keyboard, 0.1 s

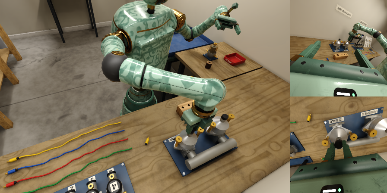R 198 519 308, 2 100 1, 90 -2 44, 24. L 485 368 866, -11 7 -99, -98 -16 10, 110. Base. Camera 701, 2 74 68, 100 -3 0

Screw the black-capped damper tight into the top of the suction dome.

R> a1 f2 e2 x24
